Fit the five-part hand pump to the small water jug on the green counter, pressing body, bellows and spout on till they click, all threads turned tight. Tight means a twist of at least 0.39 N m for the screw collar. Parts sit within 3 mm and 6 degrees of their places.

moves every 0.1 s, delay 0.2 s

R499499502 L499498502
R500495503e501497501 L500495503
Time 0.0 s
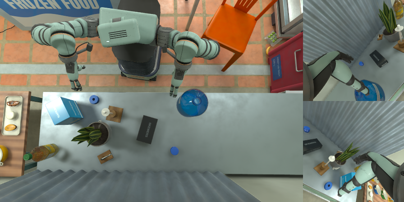C583 R422692298500600500484500401081t513490603i518589604m503590605e375693352 L523691291500600500516500599081t513510603i518411604m503410605e568704336

R500488504499500500500e501487509 L500488505499500500500e501489507
R500481506e501477514 L500481506e503479512
R500475507499500500500e502472514 L500475507499500500500e502473512
R500472505e504471512 L500472505499500500500e500471510
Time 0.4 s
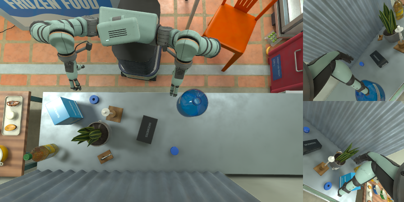C583 R422689299500600500484500401081t513490603i518589604m503590605e375690354 L523688292500600500516500599081t513510603i518411604m503410605e568701337

R500473502e505473509 L500473502e498472508
R499478499e503476506 L499477499e499475506
R499479499e502477506 L499479499e500476506
R499479500e502477505 L499479500e500476506
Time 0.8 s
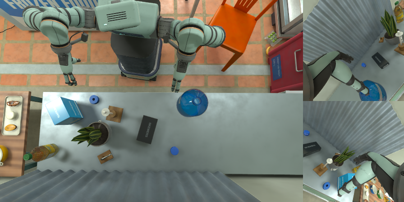C583 R423676301500600499484499401081t513490603i518589604m503590605e377676361 L523675294500600499516501599081t513510603i518411604m503410605e569688343

R499480501499500500500e502478505 L499479502e500476506
R499481501e502479504 L499480502e500478505
R499481500e502480503 L500481500e500479504
R499482499e503480502 L500481499e500478504
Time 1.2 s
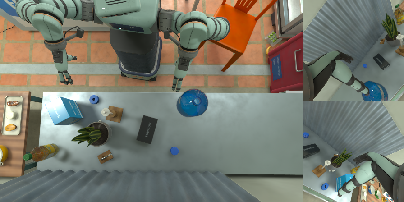C583 R422668300500600499484499401081t513490603i518589604m503590605e378665365 L523667293500600499516501599081t513510603i518411604m503410605e569677347

R499482499500500500500e503480502 L499481499e499478503
R500481500e504480502 L499481499500500500500e498479502
R499484499501500500500e503481501 L499484499501500500500e499480502
R498490498e500485500 L499490499e501484502
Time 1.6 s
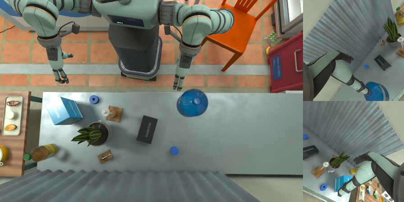C583 R422660300500600499484499401081t513490603i518589604m503590605e379656367 L523659292500600499516501599081t513510603i518411604m503410605e569667349

R499497498 L499497498
L499500499
hold
hold
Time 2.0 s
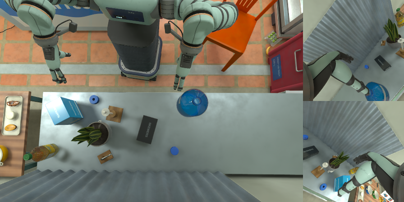C583 R422657299500600500484500401081t513490603i518589604m503590605e379649367 L523656292500600500516500599081t513510603i518411604m503410605e570660351

hold
hold
B503506505
B508517514
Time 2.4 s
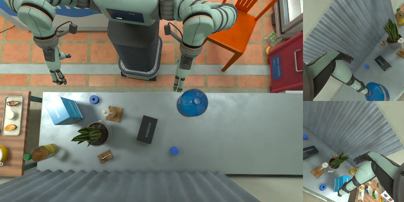C583 R422657298500600500484500401081t513490603i518589604m503590605e379649367 L523656291500600500516500599081t513510603i518411604m503410605e569660350

B514529525
B519539534
B522547541
B524552545
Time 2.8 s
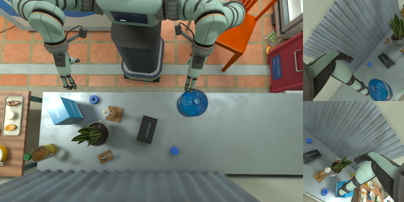C583 R435657291500600500490500401081t513490603i518589604m503590605e388650359 L536655289500600500510500599081t513510603i518411604m503410605e579661350

B524554546
B523552544
B522546540
B518538534
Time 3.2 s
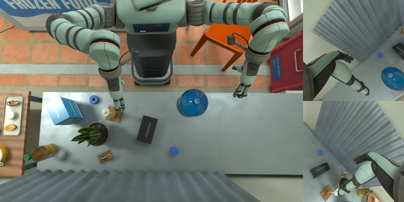C583 R478657273499600500504500400081t513490603i518589604m503590605e418649336 L578656285500600500496500600081t513510603i518411604m503410605e608660352

B513529525
R493499502500500499500 B508517514
L493496503500500499500
R492498503
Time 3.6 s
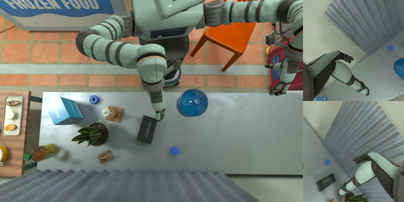C583 R507657265499600500513500401081t513490603i518589604m503590605e443649320 L606656287499600500487500599081t513510603i518411604m503410605e631660357

hold
L501498501
hold
hold
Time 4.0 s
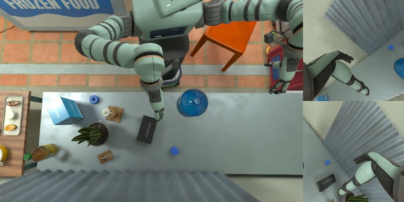C583 R504657266500600500513500401081t513490603i518589604m503590605e445650319 L603655288501600500487500599081t513510603i518411604m503410605e632660357

hold
hold
hold
hold
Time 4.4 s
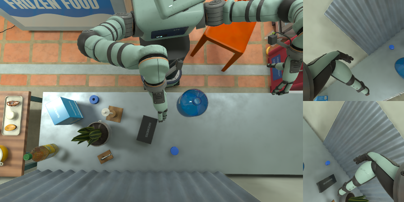C583 R507657265500600500513500401081t513490603i518589604m503590605e445649319 L606656287500600500487500599081t513510603i518411604m503410605e632660357

R490503501t500504501i500496501m500496500
R481509500t500510501i500490501m500490500
R470518500t500511501i500488501m500488500
R461526500t500513500i500488500m500488500
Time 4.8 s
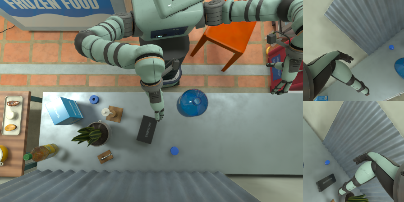C583 R503658265500600500513500401081t513492604i518586605m503587605e443650319 L605656287500600500487500599081t513510603i518411604m503410605e632660357

R457532501t500511500i500489500m500488500
R458534501i500495500m500492500
R460535501t500511500i500494500
R462536500t500502500i500499500
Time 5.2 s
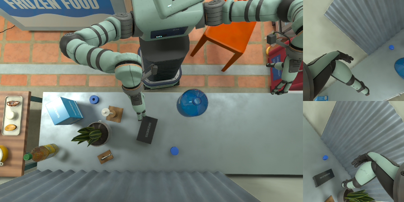C583 R487671265500600499513499401052t513507605i518571606m503572605e427658321 L605656287500600500487500599081t513510603i518411604m503410605e632660357

R463537500t500505500i500497500m500498500
R463538500t501518496i500487498m500491498
R463538501t500502500i500498500m500499500
R463539501t500495500i500502500m500500501
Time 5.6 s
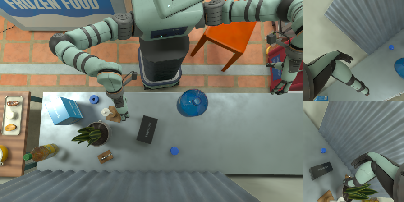C583 R470688264500600500513500401042t513513605i518567606m504569605e410669326 L605656287500600500487500599081t513510603i518411604m503410605e632660357

R465540501m500502501
R466540500
R467541500
R469542500
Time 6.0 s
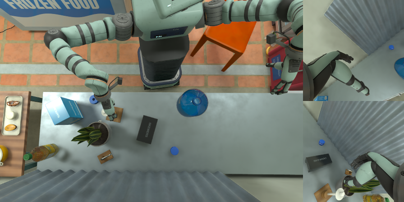C583 R454707264500600500513500401041t513513604i518566605m503567606e399679337 L605656287500600500487500599081t513510603i518411604m503410605e632660357

R471541501
R474537501
R481528501
R489518501
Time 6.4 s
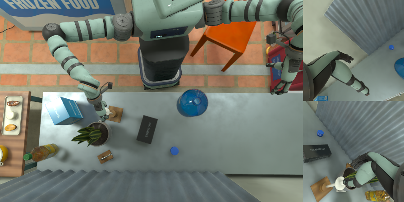C583 R440726264500600500513500401042t513512604i518567605m503567605e393685347 L605656287500600500487500599081t513510603i518411604m503410605e632660357

R495508501
hold
hold
hold
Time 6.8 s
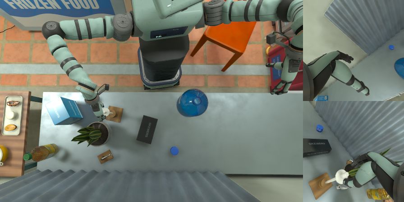C583 R435734264500600500513500401042t513512604i518567605m503567605e392686350 L605656287500600500487500599081t513510603i518411604m503410605e632660357

hold
hold
R501497502
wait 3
R500504501t500506500i500495500m500495500
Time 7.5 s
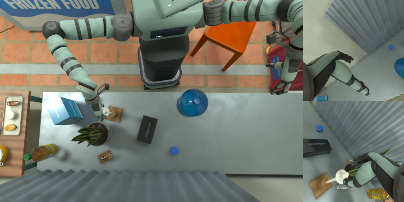C583 R436733264500600500513500401042t513512604i518567605m503567605e392686350 L605656287500600500487500599081t513510603i518411604m503410605e632660357

R500510501
R500514501i500495500m500495500
R500515501t500504500i500495500m500495500
R501513501t500504500i500495500m500495500
